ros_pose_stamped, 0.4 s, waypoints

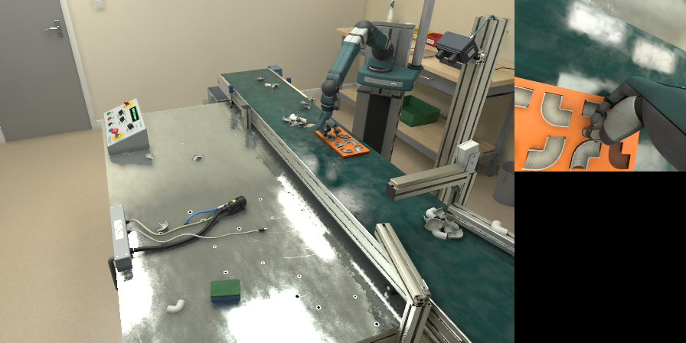R 659 -48 924, -22 56 -80, 29 -75 -60, 3, tips 19 24 125, 20 43 119, 5 40 64. Base. Camera 2286 436 1774, -74 -41 -53, -48 88 0
pose: {position: {x: 0.6593, y: -0.0476, z: 0.9239}, orientation: {x: -0.932, y: -0.172, z: 0.058, w: 0.312}}
gripper: {position: 0.0029}
thumb: {thumb_x: 0.0193, thumb_y: 0.0238, thumb_z: 0.1250}
index: {index_x: 0.0198, index_y: 0.0431, index_z: 0.1188}
middle: {middle_x: 0.0053, middle_y: 0.0402, middle_z: 0.0641}
base: {forward: 0.0000, left: 0.0000, turn_left: 0.000}

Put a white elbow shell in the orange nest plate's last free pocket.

pose: {position: {x: 0.6589, y: -0.0457, z: 0.9308}, orientation: {x: -0.932, y: -0.177, z: 0.060, w: 0.312}}
gripper: {position: 0.0040}
thumb: {thumb_x: 0.0194, thumb_y: 0.0239, thumb_z: 0.1250}
index: {index_x: 0.0199, index_y: 0.0452, index_z: 0.1196}
middle: {middle_x: 0.0054, middle_y: 0.0402, middle_z: 0.0640}
